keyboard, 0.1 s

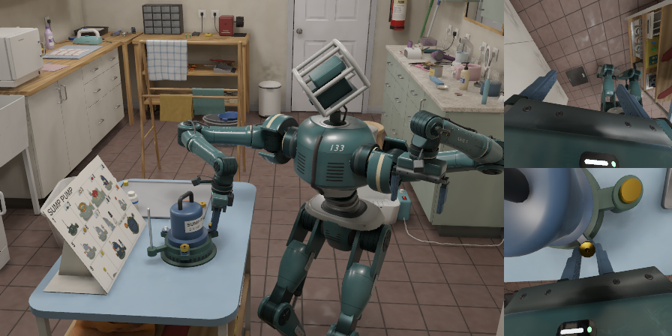R -125 843 1534, -20 98 -1, -7 0 100, 27. L 424 605 1214, 0 100 0, -80 0 59, 110. Base. Camera 924, 0 39 92, 100 0 0

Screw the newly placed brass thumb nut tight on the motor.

R> z15
